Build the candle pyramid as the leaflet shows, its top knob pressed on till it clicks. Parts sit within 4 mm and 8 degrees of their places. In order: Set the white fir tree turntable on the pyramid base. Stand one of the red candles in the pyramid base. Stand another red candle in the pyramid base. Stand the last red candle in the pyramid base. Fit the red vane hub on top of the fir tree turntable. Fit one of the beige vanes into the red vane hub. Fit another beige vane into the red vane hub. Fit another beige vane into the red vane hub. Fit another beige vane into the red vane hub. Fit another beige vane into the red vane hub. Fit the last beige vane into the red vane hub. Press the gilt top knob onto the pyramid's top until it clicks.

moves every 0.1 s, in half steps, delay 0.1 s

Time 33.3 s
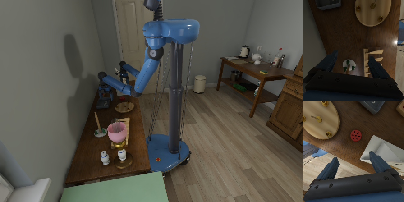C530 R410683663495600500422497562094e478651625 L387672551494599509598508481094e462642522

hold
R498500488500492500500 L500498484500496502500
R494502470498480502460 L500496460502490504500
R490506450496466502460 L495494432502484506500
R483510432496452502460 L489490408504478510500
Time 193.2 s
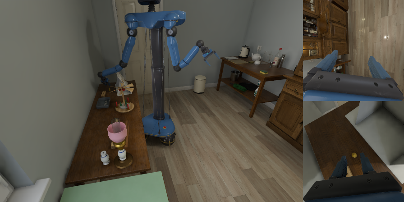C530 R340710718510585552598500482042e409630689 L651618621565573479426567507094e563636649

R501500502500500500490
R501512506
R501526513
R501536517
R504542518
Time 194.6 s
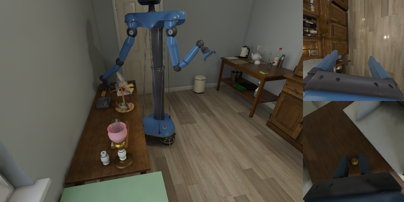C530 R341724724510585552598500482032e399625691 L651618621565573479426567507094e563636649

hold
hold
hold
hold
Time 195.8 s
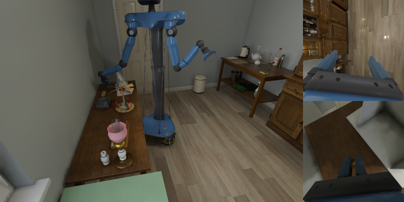C530 R340708720511585552599497485016e408630690 L651618621565573479426567507094e563636649

R500422432498482492500
R512432424498474495500
R521438420498468496500
R529448419499466498500
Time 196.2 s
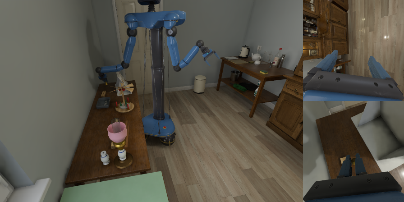C530 R341691705506585552600493501016e415632686 L651618621565573479426567507094e563636649

R530454422498464501500
R532458426498462501500
R534460430498462501500
R535462433498464501500
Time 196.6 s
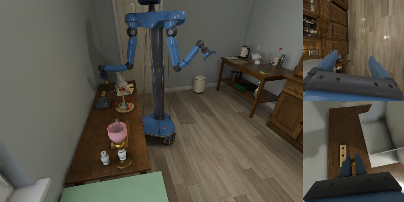C530 R348681688491586551596493529016e427636684 L651618621565573479426567507094e563636649

R538460434498464501500
R541460435499464503500
R542460437499464503500
R544462438498464501500
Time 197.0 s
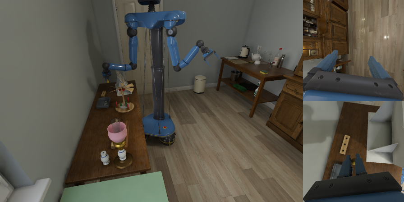C530 R356672674476586546584495554016e437637686 L651618621565573479426567507094e563636649

R545464440498464501500
R546466442499464503500
R546468442499464503500
R548470441500462500500
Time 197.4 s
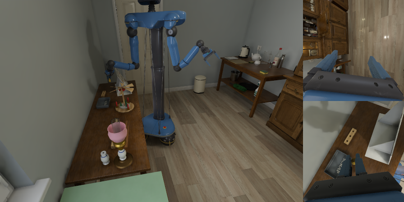C530 R367664660463585536566497575016e444637690 L651618621565573479426567507094e563636649

R548472441500462500500
R549476443498464501500
R549478443498464501500
R550482442500464500500
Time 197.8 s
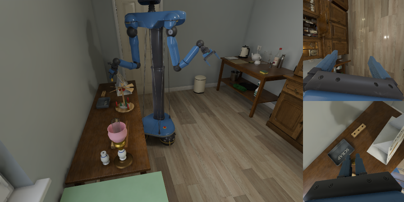C530 R377658648453585524543498590016e447637694 L651618621565573479426567507094e563636649

R550484442500464500500
R550486442498462501500
R551486439498462501500
R553488438498464501500
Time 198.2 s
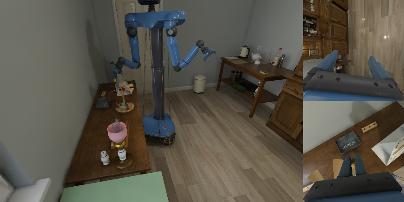C530 R389654635448585510516498599016e447637697 L651618621565573479426567507094e563636649

R554490440497464499500
R555490437499462498500
R559492436500462500500
R561494432498464501500
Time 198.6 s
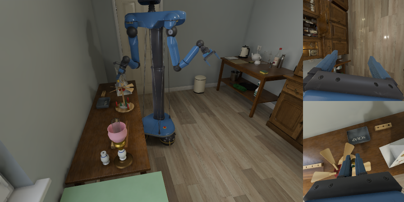C530 R401652622447585495488499599016e445637696 L651618621565573479426567507094e563636649

R561496432497464499500
R563502431499464498500
R560508435500468500500
R544514451500478500500
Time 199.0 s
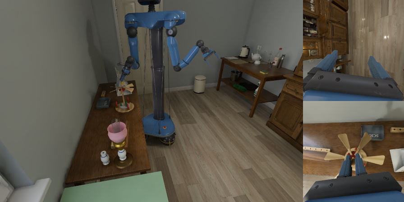C530 R415652607450584480462499592016e444637691 L651618621565573479426567507094e563636649

R523518469499488498500
R509514487499494498500
hold
hold
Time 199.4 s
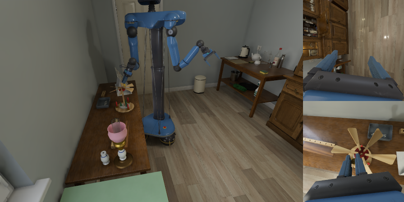C530 R420655601452584476454499589016e444637688 L651618621565573479426567507094e563636649

hold
R495502502
R487504506
R475506512
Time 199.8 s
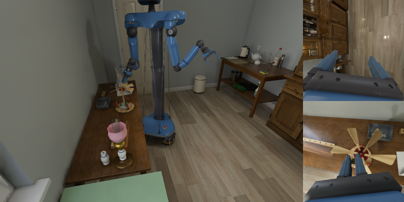C530 R419655601452585476454500589016e444637689 L651618621565573479426567507094e563636649

R464508517
R464508517
R471508513
R484508507
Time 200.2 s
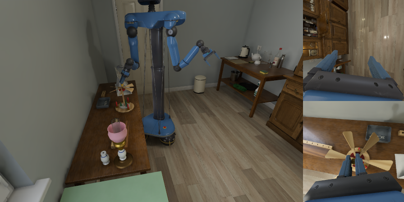C530 R412657605453585476454500589016e444637692 L651618621565573479426567507094e563636649

R495508502
R500508500
R500508500502500499500
R500508500
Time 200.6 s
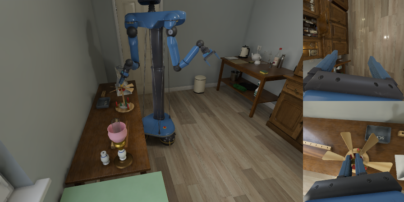C530 R410659605452585476454499589016e444637694 L651618621565573479426567507094e563636649

R500508500
R500510500
R500510500
R500510500
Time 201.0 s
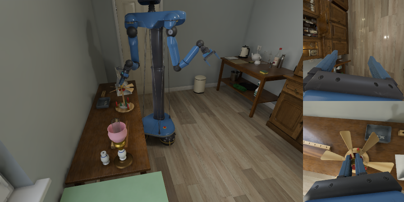C530 R410661605453585477454499589016e444637694 L651618621565573479426567507094e563636649

R500512500
R500510500
R500508500
hold
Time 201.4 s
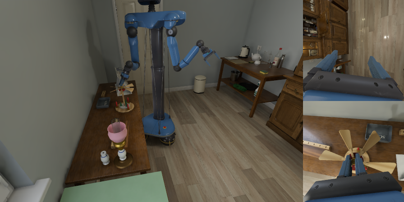C530 R410663605453585476454499589016e444637695 L651618621565573479426567507094e563636649

R501502502
hold
hold
R500508500
R500512500
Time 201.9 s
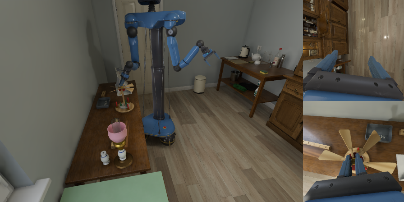C530 R410663605453585476454499589016e444637695 L651618621565573479426567507094e563635649

R498516501
R498522501
R498524501
R498526501
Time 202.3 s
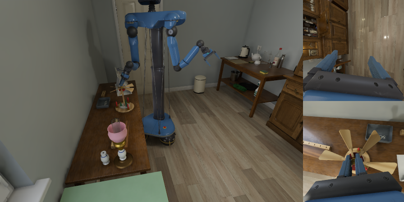C530 R411664605452584475454500589016e444637696 L651618621564574479426567507094e563635649

hold
R496524502
R496516500
R496506500
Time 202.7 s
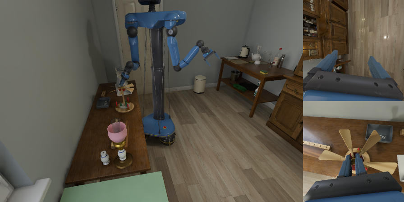C530 R411664605452584475454500589016e444637696 L651618621564574479426567507094e563635649

R496496500
R497488499
R500486500
hold
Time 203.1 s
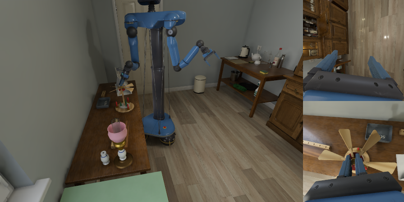C530 R410663605453585477454499589016e444637695 L651618621565573479426567507094e563636649

R501496502
hold
hold
R500506500
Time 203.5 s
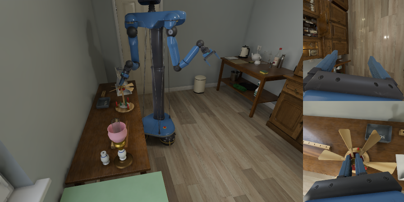C530 R410662605453585476454499589016e444637695 L651618621565573479426567507094e563636649

R500512500500500500524
R500510500
hold
R501500502
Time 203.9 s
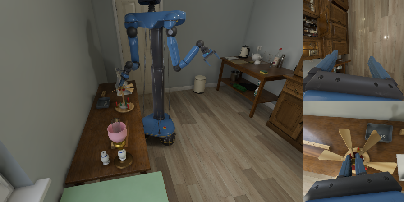C530 R410664605453585476454499589016e444637695 L651618621565573479426567507094e563635649

hold
hold
R500498500
R505482502496500502500
